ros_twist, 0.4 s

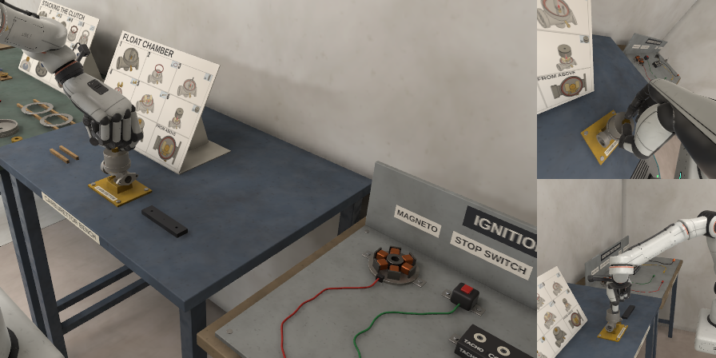R 543 278 109, 0 0 -100, 42 -91 0, 0, tips 21 50 154, 26 82 156, 9 62 97, -14 57 87, -30 57 78. Camera -61 -750 717, 64 57 -51, 68 -73 4

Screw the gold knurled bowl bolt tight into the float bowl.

twist: {linear: {x: -0.001, y: 0.002, z: 0.000}, angular: {x: 0.00, y: 0.00, z: -0.93}}
gripper: {position: 0.000}
thumb: {thumb_x: 0.002, thumb_y: 0.000, thumb_z: -0.001}
index: {index_x: 0.002, index_y: -0.004, index_z: 0.000}
middle: {middle_x: 0.000, middle_y: 0.003, middle_z: -0.015}
ring: {ring_x: 0.001, ring_y: 0.002, ring_z: -0.013}
little: {little_x: -0.003, little_y: 0.005, little_z: -0.011}
